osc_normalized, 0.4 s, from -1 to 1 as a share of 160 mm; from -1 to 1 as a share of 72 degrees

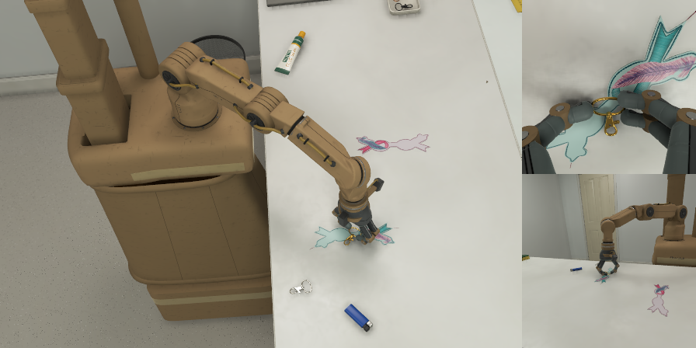R 404 -297 4, 6 -5 -100, 72 -70 7, 21, tips 0 -20 108, 10 14 109, -10 16 109. Camera 285 -999 1310, -5 56 -83, 100 -4 -9

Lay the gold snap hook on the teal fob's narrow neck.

[-0.001, 0.001, -0.006, 0.000, 0.000, 0.000, 0.50, 0.000, -0.040, 0.010, 0.000, 0.033, 0.009, 0.000, 0.034, 0.010]
